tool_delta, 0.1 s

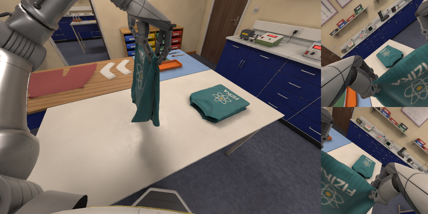R -15 141 359, 1 100 0, 94 0 34, 2, tips 16 35 135, 25 52 135, 6 55 136, -12 53 132. L -87 142 558, 0 100 0, -94 0 -34, 3, tips 16 -34 135, 25 -52 135, 7 -54 137, -11 -52 132. Base. Head 6 46. Camera 1379, 0 72 69, 100 0 0

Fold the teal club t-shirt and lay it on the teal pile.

R500500500500500500498t507549475i491474486m499484491r500499500 L500500500500500500497t507450474i492526486m497517490r500501500 B528450498
